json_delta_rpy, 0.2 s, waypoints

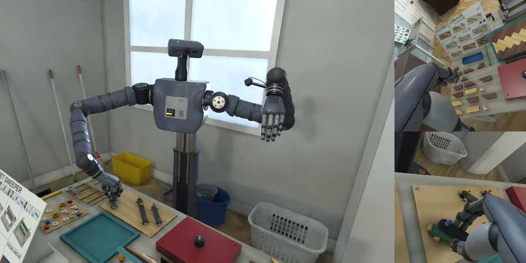R 416 -207 56, 0 0 -100, -48 87 0, 18, tips 13 31 124, 23 64 125, 6 64 125, -10 43 56, -22 42 51. L 408 454 471, 0 0 -100, -100 0 0, 96, tips 15 12 123, 21 -106 124, 4 -106 125, -13 -107 122, -28 -104 102. Base. Camera 1260 415 718, -92 -24 -30, -27 96 6

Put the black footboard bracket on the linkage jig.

{"right": {"position": {"x": -0.6, "y": 6.1, "z": -13.1}, "rotation": {"roll": 0.0, "pitch": 0.0, "yaw": 7.5}, "grip": 0.03, "thumb": {"thumb_x": 1.9, "thumb_y": 11.0, "thumb_z": -3.0}, "index": {"index_x": -0.6, "index_y": -3.7, "index_z": -1.4}, "middle": {"middle_x": -0.4, "middle_y": -5.3, "middle_z": -2.3}, "ring": {"ring_x": -0.2, "ring_y": 0.2, "ring_z": 0.0}, "little": {"little_x": 0.4, "little_y": 0.0, "little_z": 0.0}}, "left": {"position": {"x": -0.1, "y": 0.3, "z": -0.3}}}
